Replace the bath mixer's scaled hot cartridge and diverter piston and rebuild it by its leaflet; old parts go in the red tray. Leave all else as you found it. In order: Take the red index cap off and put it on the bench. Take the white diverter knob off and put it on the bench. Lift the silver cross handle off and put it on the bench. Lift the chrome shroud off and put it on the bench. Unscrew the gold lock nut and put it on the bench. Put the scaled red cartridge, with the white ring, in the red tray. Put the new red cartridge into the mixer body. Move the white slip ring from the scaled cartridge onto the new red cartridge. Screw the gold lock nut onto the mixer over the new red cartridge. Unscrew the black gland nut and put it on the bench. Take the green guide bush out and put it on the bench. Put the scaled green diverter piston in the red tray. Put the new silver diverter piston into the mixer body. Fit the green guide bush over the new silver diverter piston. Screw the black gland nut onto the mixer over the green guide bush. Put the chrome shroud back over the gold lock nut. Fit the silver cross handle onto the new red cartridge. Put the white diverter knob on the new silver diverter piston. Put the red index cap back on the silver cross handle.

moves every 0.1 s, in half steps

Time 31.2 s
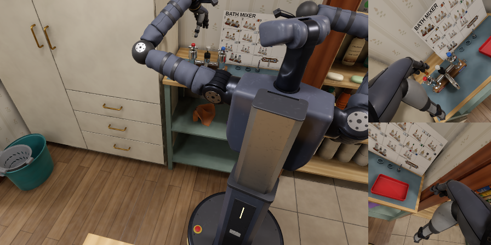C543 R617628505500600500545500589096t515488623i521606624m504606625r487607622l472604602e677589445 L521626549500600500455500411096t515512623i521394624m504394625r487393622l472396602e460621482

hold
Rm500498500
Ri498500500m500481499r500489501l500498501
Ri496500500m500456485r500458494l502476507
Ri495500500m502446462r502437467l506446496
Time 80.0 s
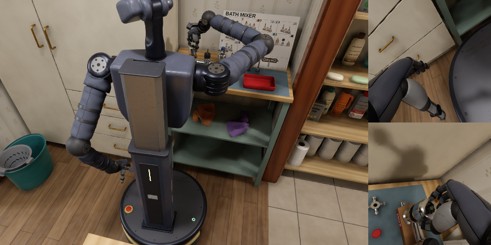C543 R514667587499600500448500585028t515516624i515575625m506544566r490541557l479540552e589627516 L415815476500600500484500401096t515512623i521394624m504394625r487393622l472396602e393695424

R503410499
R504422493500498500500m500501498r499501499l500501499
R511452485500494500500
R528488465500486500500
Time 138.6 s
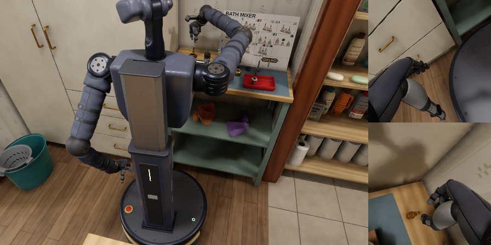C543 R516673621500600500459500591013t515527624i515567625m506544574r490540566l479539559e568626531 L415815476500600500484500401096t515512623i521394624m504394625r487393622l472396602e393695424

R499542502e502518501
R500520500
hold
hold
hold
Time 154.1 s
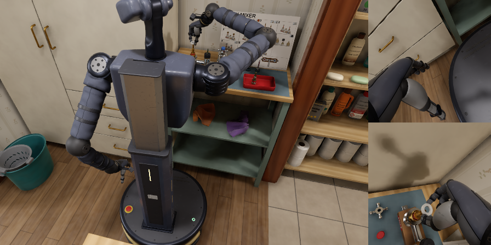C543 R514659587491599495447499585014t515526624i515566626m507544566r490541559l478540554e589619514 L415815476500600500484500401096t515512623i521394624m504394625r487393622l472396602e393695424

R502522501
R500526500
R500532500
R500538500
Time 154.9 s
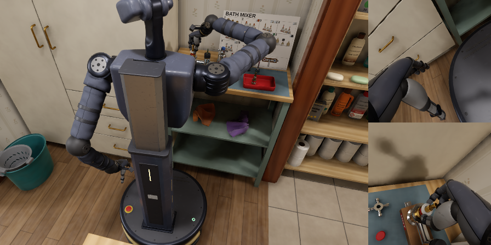C543 R514672587491599496448499585014t515526624i515566626m507544566r490541559l478540554e590626514 L415815476500600500484500401096t515512623i521394624m504394625r487393622l472396602e393695424

Re500500500
R500502500
R500500500
hold
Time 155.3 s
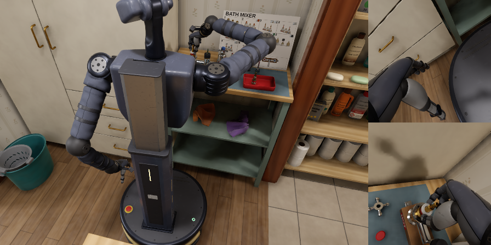C543 R514673587491599496448499585014t515526624i515566626m507544566r490541559l478540554e590626514 L415815476500600500484500401096t515512623i521394624m504394625r487393622l472396602e393695424

Rt501504499i500496499
Rt500501500i500499500
Rt500499500i500501500
Rt500498500i500502500
Rt500497500i500503500
Rt500496500i500504500
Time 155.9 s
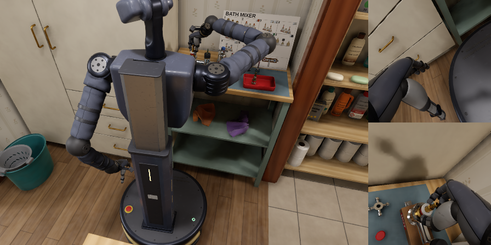C543 R514673587491599496448499585017t515524624i515569626m507544566r490541559l478540554e590626514 L415815476500600500484500401096t515512623i521394624m504394625r487393622l472396602e393695424

Rt500495500i500506500m500500504r500500502l500500502
Rt500496500m500500505l500500503
Rm500500506
Rr500500502
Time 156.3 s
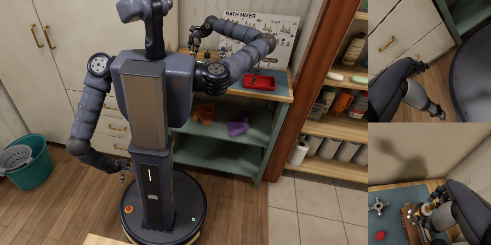C543 R514673587491599496448499585025t515519624i515575626m507544572r490541561l478540557e590626514 L415815476500600500484500401096t515512623i521394624m504394625r487393622l472396602e393695424

R500498500l500500502
R500488500m499500501r500500502
R500474500r500500502
R500450500r500500502l501499501
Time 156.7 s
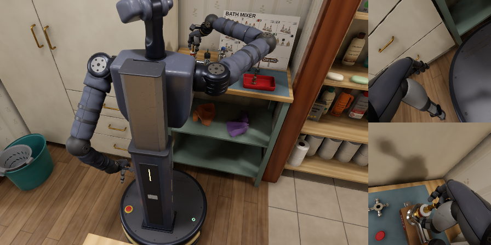C543 R514670587491600496448499585025t515519624i515575626m506544574r490541564l478540558e590625514 L415815476500600500484500401096t515512623i521394624m504394625r487393622l472396602e393695424

R501432498t500496500i500503500e494466498
R507428498t500495500i500505500r500499501e495464496
R518442496500502500500r500499501
R546468490501508498500
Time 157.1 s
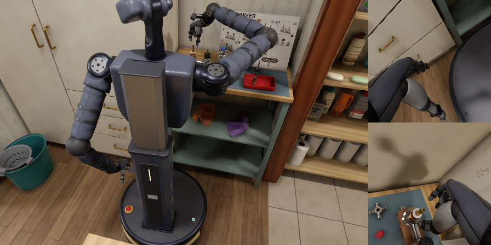C543 R515658587491600496448499585031t515515624i515579626m506544574r490541565l479539559e590619512 L415815476500600500484500401096t515512623i521394624m504394625r487393622l472396602e393695424

R571494482499512497500
R590506475499516496500
R599510474501518496500e544508437
R601510475501518496500e540508435
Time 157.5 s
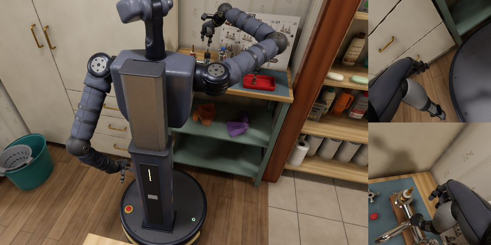C543 R534656582493600498459499591032t515514624i515580626m506544574r490540566l479539559e599620501 L415815476500600500484500401096t515512623i521394624m504394625r487393622l472396602e393695424

R599510474499518496500e536510436
R599512474500518494500e531512439
R601512475500518494500
R602514473500518494500
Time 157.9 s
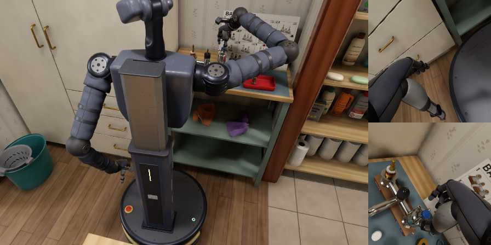C543 R556659577496600499471500596032t515514624i515580626m506544574r490540566l479539559e607623487 L415815476500600500484500401096t515512623i521394624m504394625r487393622l472396602e393695424

R599518474501518496500
R590534477501518496500
R576552481499516496500
R552568488499508496500
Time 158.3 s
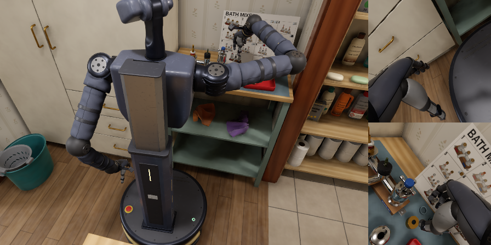C543 R576666573499600500484500599032t515514624i515580626m506544574r490540566l479539559e611628476 L415815476500600500484500401096t515512623i521394624m504394625r487393622l472396602e393695424

R532578494
R516582497e502512488
R507580498
R500562500
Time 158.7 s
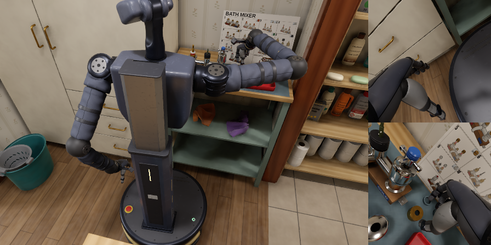C543 R581683572500600500485500599032t515514624i515580626m506544574r490540566l479539559e612632473 L415815476500600500484500401096t515512623i521394624m504394625r487393622l472396602e393695423

R498542499
R498520499
hold
hold
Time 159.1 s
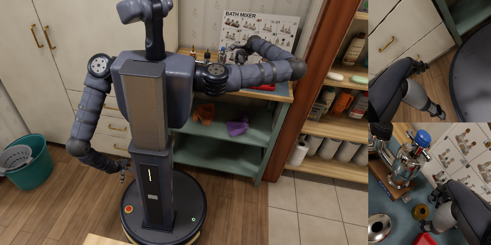C543 R580689572500600500485500599032t515514624i515580626m506544574r490540566l479539559e612633473 L415815476500600500484500401096t515512623i521394624m504394625r487393622l472396602e393695423

hold
R500506500
R500516500500502500500
R500526500
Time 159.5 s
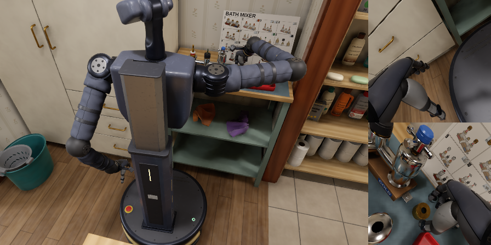C543 R580691572500600500486500599032t515514624i515580626m506544574r490540566l479539559e612633473 L415815476500600500484500401096t515512623i521394624m504394625r487393622l472396602e393695423

R498532499
R500528500
R500518500
R500508500
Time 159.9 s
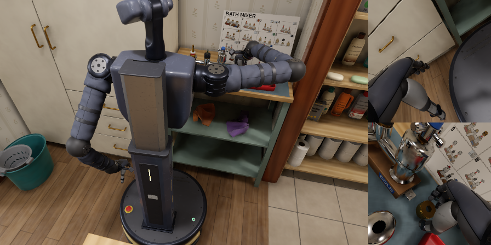C543 R580696572500600500486500599032t515514624i515580626m506544574r490540566l479539559e612635474 L415815476500600500484500401096t515512623i521394624m504394625r487393622l472396602e393695423

hold
R500500500
Rt500506500i499495500
hold
Rt500506500i500494500
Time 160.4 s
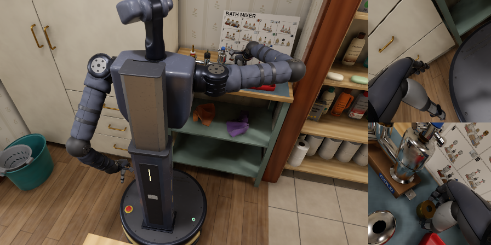C543 R580696572500600500486500599026t515519624i515576626m506544574r490540566l479539559e612635474 L415815476500600500484500401096t515512623i521394624m504394625r487393622l472396602e393695423

Rt500504500i500493500
Rt500499500i500493500
Rt500501500i500497500
Rt501508498i501492498m500500499r500500499
Rt501517496i502486496m500500497r500500497l500500497
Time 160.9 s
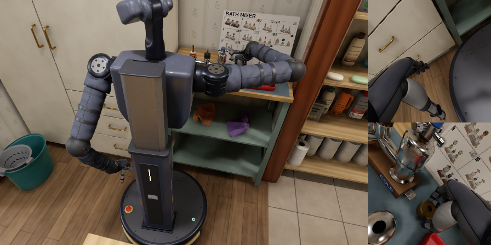C543 R580696572500600500486500599023t515520624i515571626m506544573r490540565l479539559e612635474 L415815476500600500484500401096t515512623i521394624m504394625r487393622l472396602e393695423

Rt502521495i503481495
Rt501519496i502482495m500500497r500500497l501500497
Ri502481495m500500497r500500497l501501498
Rm500500497l501501498
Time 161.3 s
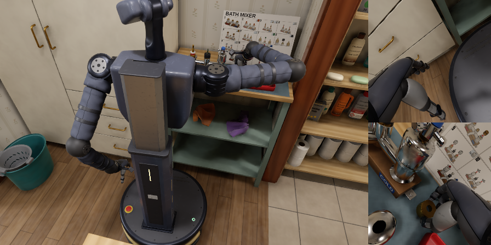C543 R580696572500600500486500599021t515521624i515571625m506544569r490540561l479540555e612635474 L415815476500600500484500401096t515512623i521394624m504394625r487393622l472396602e393695423

Rt502519496m500500497r500500497l500500498
hold
Rm501500497r500501497l500500498
R500492500
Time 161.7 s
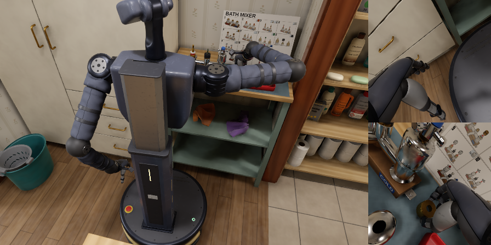C543 R580696572500600500486500599021t515521624i515571625m506544566r491540558l479540553e612635474 L415815476500600500484500401096t515512623i521394624m504394625r487393622l472396602e393695423

R500478500m500500497l500501498
R500454500m500501498r499501499
R500426500
R498404499
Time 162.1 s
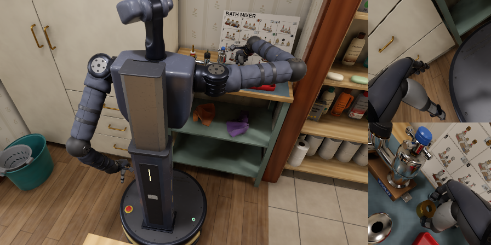C543 R581690572500600500486500599021t515521624i515571625m507544563r490542557l478541551e612633473 L415815476500600500484500401096t515512623i521394624m504394625r487393622l472396602e393695423

R498392499r500501499l500501499
R496388501e497472508
R493388502e496468513
R477398507500496500500e492466523
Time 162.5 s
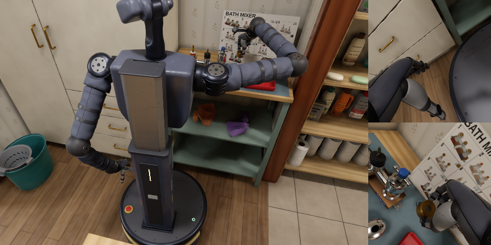C543 R580664572500600500486500599021t515521624i515571625m507545563r490542556l478542550e611628474 L415815476500600500484500401096t515512623i521394624m504394625r487393622l472396602e393694424

R449414513500492500500e487466538
R423436521500486500500e484468549
R405466525500482500500e479470558
R394488526498480499500
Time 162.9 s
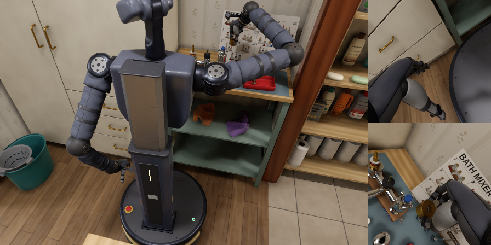C543 R565650575500600500476500597021t515521624i515571625m507545563r490543556l478542550e608621483 L415815476500600500484500401096t515512623i521394624m504394625r487393622l472396602e393695424

R392498527498480499500
R394502528500482500500
R394502528500482500500
R392502527500482500500e460482565
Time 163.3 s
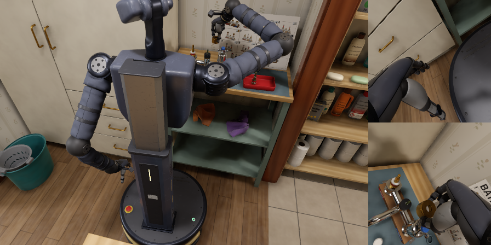C543 R545650580501600499464501593021t515521624i515571625m507545563r490543556l478542550e600618498 L415815476500600500484500401096t515512623i521394624m504394625r487393622l472396602e393695424

R392502527500482500500e453480565
R399502525500482500500e452488562
R408506522499482502500e454496556
R431512517501488503500e466500539
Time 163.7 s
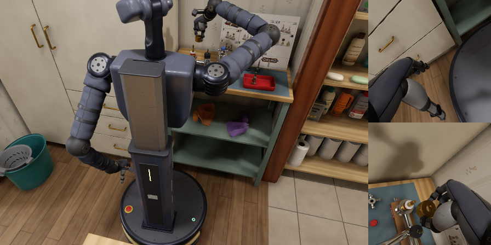C543 R522651585501600499452502588021t515521624i515571625m507545563r490543556l478542550e590615511 L415815476500600500484500401096t515512623i521394624m504394625r487393622l472396602e393694424

R461522510502494501500
R486522504
hold
hold
